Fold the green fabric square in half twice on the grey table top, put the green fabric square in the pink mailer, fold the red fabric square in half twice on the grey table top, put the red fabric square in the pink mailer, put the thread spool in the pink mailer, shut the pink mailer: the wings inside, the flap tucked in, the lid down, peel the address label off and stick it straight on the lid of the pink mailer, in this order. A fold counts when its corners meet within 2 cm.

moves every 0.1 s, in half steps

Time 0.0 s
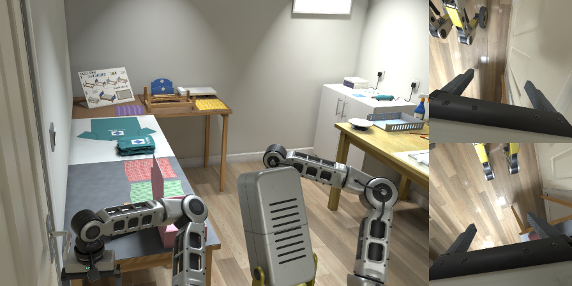C522 R552665501500600500401500484110e620624478 L437688442500600500401500484110e494648484

hold
R500494500 L500494500
R500480500e500482500 L500480500e500482500
R500464500e500464500 L500464500e500464500
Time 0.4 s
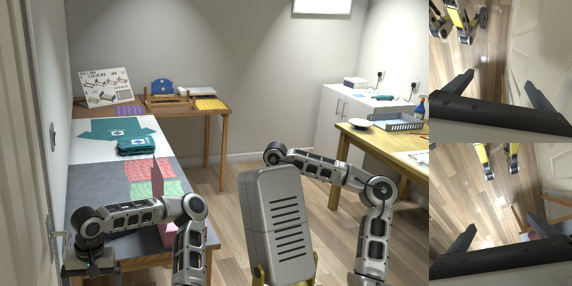C522 R552663501500600500401500484110e619622478 L437685442500600500401500484110e494646484

R500454500e500456500 L500454500e500454500
R500452500e499456498 L500454500e499456498
R500458500e500458500 L500458500e500458500
R500472500e503462501 L500470500e499464503
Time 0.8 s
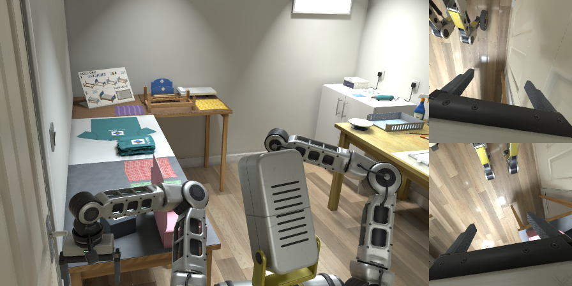C522 R552652501500600500401500484110e619613478 L437675442500600500401500484110e494636484

R500488500 L500488500e499482503
hold
hold
hold
hold
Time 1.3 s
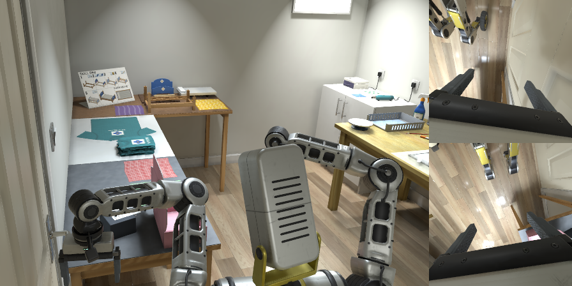C522 R552651501500600500401500484110e620610478 L437674442500600500401500484110e494634484

B500500499
B501500494
B502500484
B503500473
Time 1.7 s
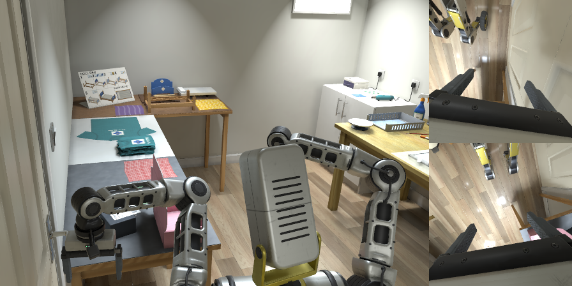C522 R554651501500600500401500486110e621610477 L437674445500600500401500486110e495634486

R503500501 L501500502 B504500463
B506500454
L501500502 B507500446
B507499439
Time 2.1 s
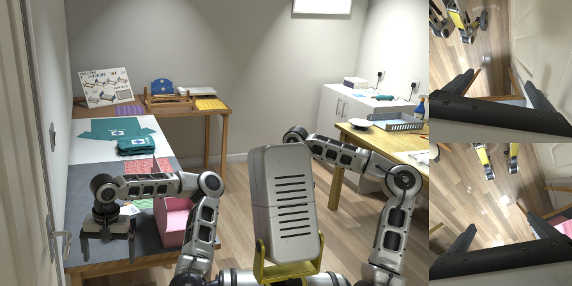C522 R568651503500600500400500502110e628610470 L443674466500600500400500502110e505634495

L501498502 B508499432
R502500499 B509499427
B509500424
B509500422
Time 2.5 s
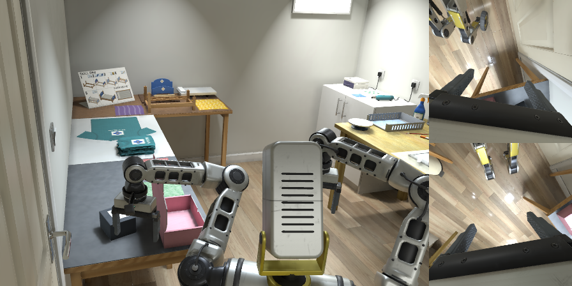C522 R587651501500600500403500524110e638610456 L457674494500600500403500524110e523634508

B509499421
B509499422
B509499425
B509500429
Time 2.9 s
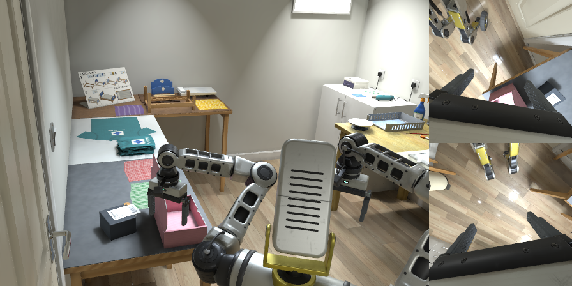C522 R604651496500600500410500544110e645610439 L475674515500600500410500544110e546634516

B508500434
B507500441
B506499448
B505499457
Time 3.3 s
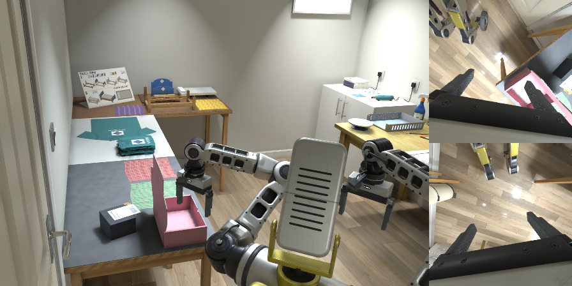C522 R619651487500600500421500561110e648610424 L497674532500600500421500561110e564634519

L499500498 B504500466
R498500501 B503500477
B502500487
R498500501 L497500499
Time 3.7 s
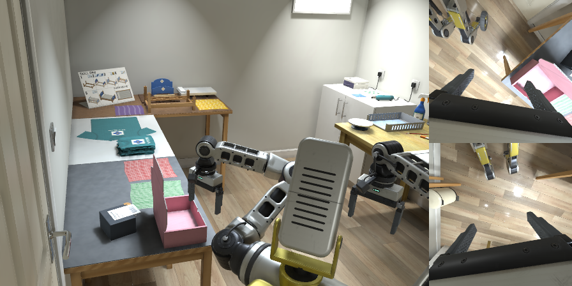C522 R623651485500600500425500566110e648610419 L504674536500600500425500566110e572634519

B503500502
B506500505
B511500507
B514500509
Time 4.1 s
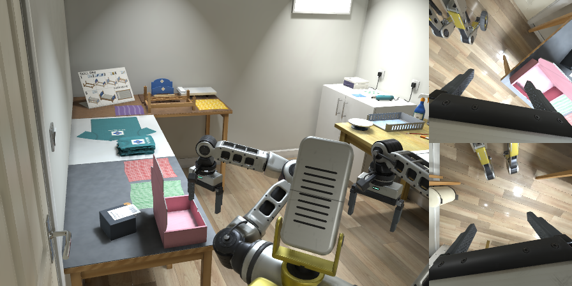C522 R624651488500600500424500564110e650610422 L504674538500600500424500565110e572634521

B518500511
B521501513
B525501515
B528500518
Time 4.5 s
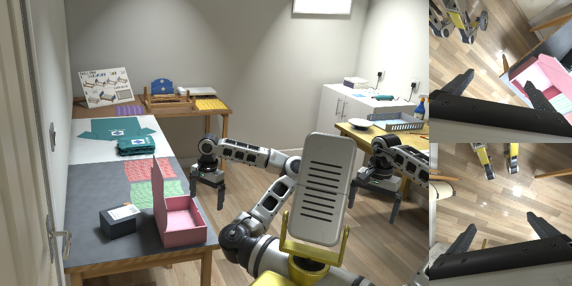C522 R627651499500600500421500561110e656610432 L505674543500600500421500561110e574634529

B532500520
L500500500 B535501522
R499500503 B538501524
B541501526
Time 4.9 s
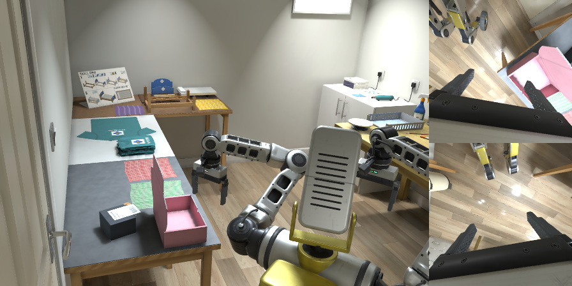C522 R632651516500600500417500555110e665610451 L507674551500600500417500556110e577634541

B544501527
B547501529
B550502532
B553502534
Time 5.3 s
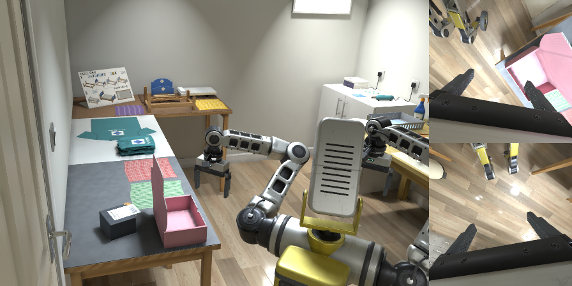C522 R637651536500600500413500549110e675610476 L509674561500600500413500549110e580634559

B555502535
B557502536
B560502537
B562502539
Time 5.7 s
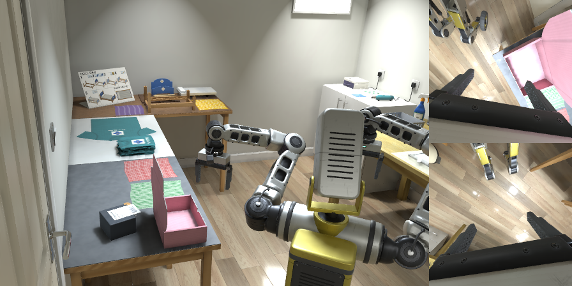C522 R640651568500600500407500537110e685610509 L511674577500600500407500537110e581634581

B564502541
B566502542
B568503543
B569503543
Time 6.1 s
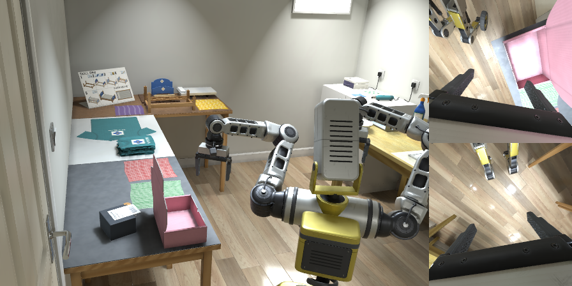C522 R639651600500600500403500525110e691610548 L510674593500600500403500525110e579634605

B571503544
B572503545
B573503546
B573503547
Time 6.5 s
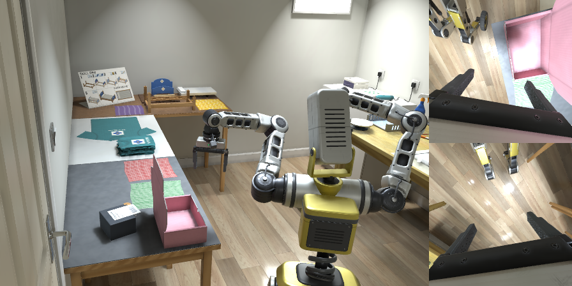C522 R634651636500600500401500511110e693610590 L507674610500600500401500511110e574634632

L499500498 B574503547
B575503547
B576503548
B576504548
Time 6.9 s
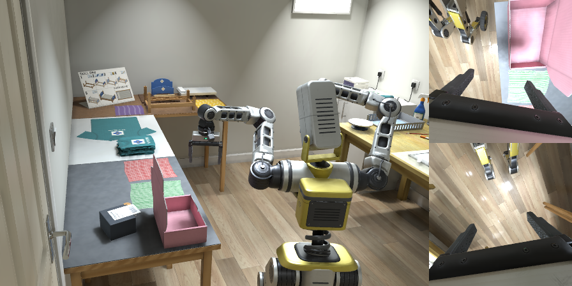C522 R623651671500600500400500497110e688610635 L501674627500600500400500497110e564634658

B576504548
B575503547
B575503547
B574503547
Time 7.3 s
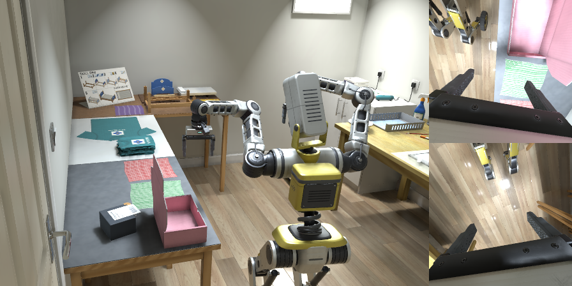C522 R607651705500600500402500482110e676610678 L493674644500600500402500482110e550634684

B574503547
B573503546
B572503545
B570503545
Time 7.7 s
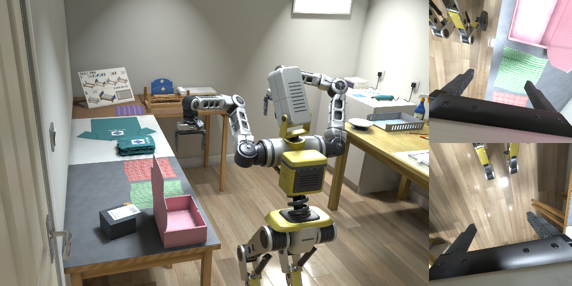C522 R587651735500600500405500469110e659610718 L482674658500600500405500469110e534634706

B569503544
B568503543
B566502541
B564502540
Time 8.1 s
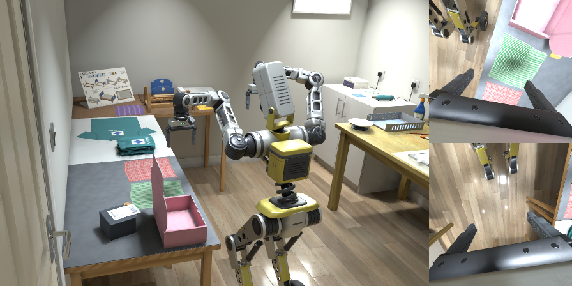C522 R565651760500600500410500457110e639610753 L471674670500600500410500457110e516634724

B562502539
B560502538
B557502536
L500500500 B555502535
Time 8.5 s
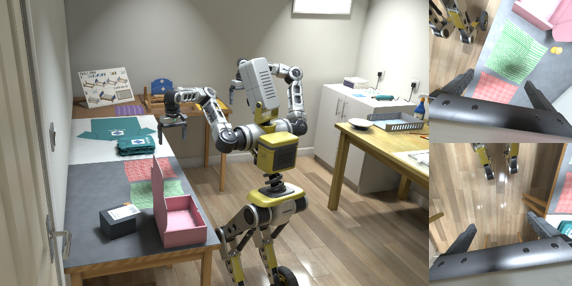C522 R543651779500600500415500447110e617610781 L460674679500600500415500447110e498634738

B553502533
B550502532
B547501530
B544501528
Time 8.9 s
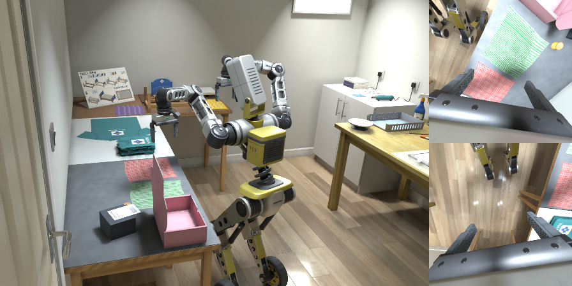C522 R524651793500600500421500439110e596610803 L450674686500600500421500439110e482634749

B541501526
B538501524
B535500522
B531500519
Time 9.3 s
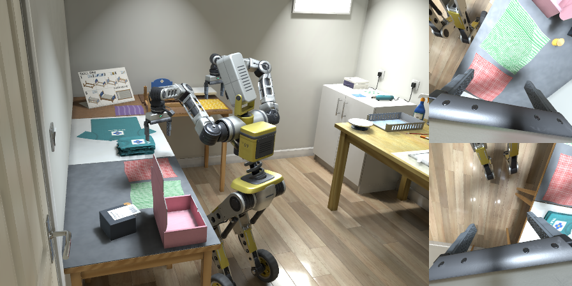C522 R508651802500600500426500433110e578610818 L442674690500600500426500433110e469634755

B528500517
R502500499 L500500500 B524501515
B521501514
B518500511
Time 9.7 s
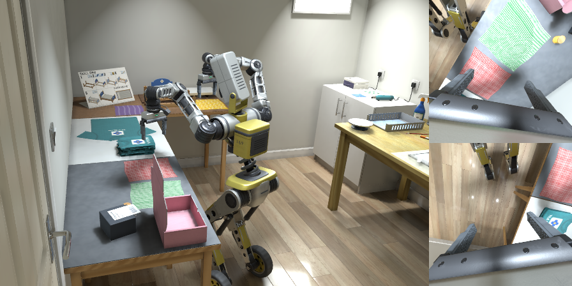C522 R498651807500600500429500430110e567610827 L437674692500600500429500430110e460634759

B514500509
B510500506
B506500504
hold
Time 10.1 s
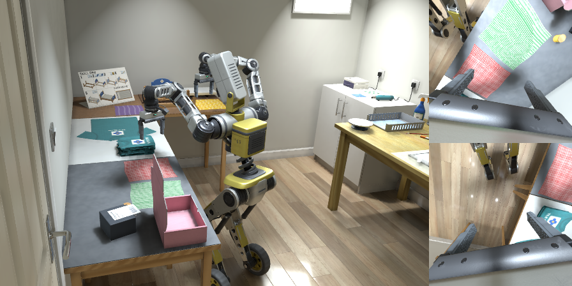C522 R494651809500600500430500429110e562610831 L435674693500600500430500429110e457634761

B501500504
B500500511
B499500520
B499500529
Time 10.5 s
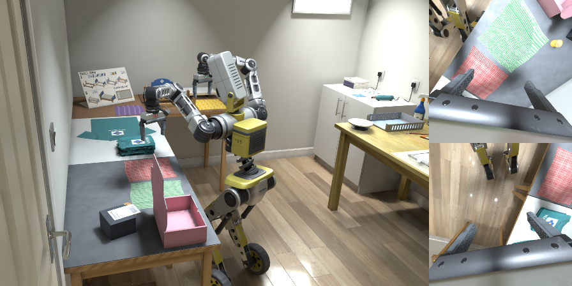C522 R491651807500600500433500426110e559610831 L438674689500600500433500426110e456634758

B499500538
B498500546
R499500498 B498500554
L501500497 B498500560
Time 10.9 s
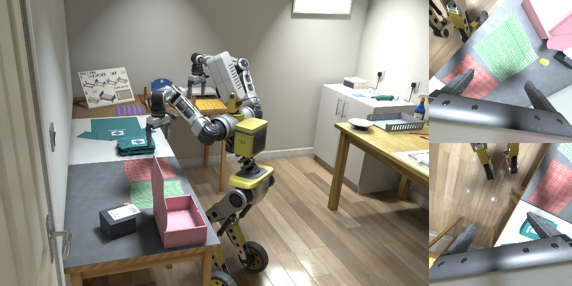C522 R483651797500600500445500417110e547610832 L447674673500600500445500417110e455634745

B497500566
L502500499 B497500570
B497499574
B497499578
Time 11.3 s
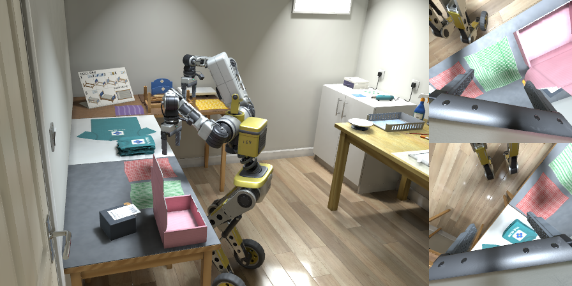C522 R473651782500600500464500407110e528610829 L466674652500600500464500407110e457634725

R498500501 B497500580
B497500581
B496500581
B496500580
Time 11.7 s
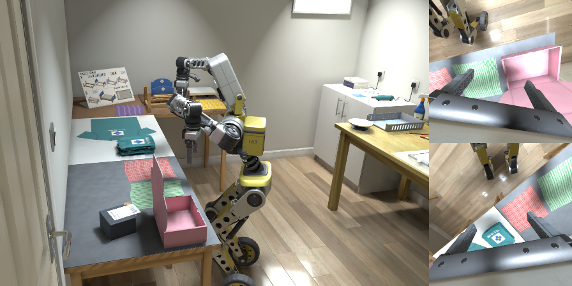C522 R466651762500600500488500401110e508610821 L491674634500600500488500401110e465634703

B497500577
B497500574
R500500500 B497500570
B497499565
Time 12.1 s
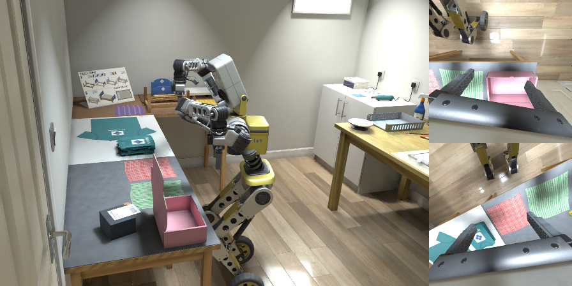C522 R464651743500600500511500401110e492610810 L517674624500600500510500401110e477634685

B498499559
L498500501 B498500552
B498500545
R501500502 B499500537
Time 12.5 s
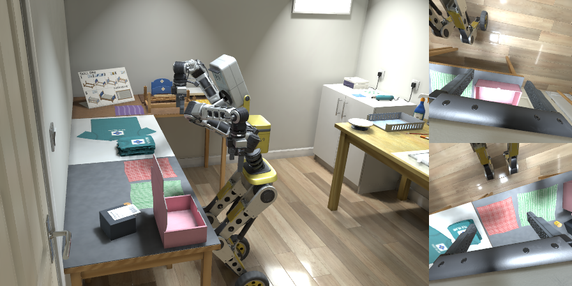C522 R466651730500600500526500403110e482610800 L536674621500600500526500403110e488634674

B499500528
B499500519
L498500501 B499500510
hold
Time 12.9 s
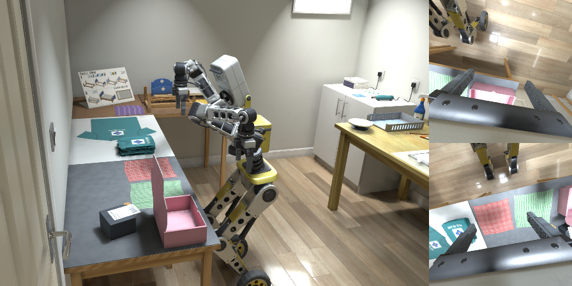C522 R467651726500600500530500405110e479610796 L542674621500600500530500405110e492634671

R498500501
hold
hold
L515490498497500488500
